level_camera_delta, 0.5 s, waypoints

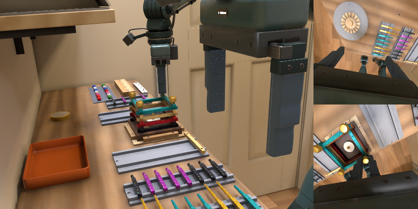R 3 224 807, 0 100 0, 2 0 100, 17. L 82 120 298, 0 100 0, -28 0 96, 110. Base. Camera 322, -2 32 95, 100 6 0

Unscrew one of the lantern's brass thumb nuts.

R500500499500361500492 L500500500 B500500500
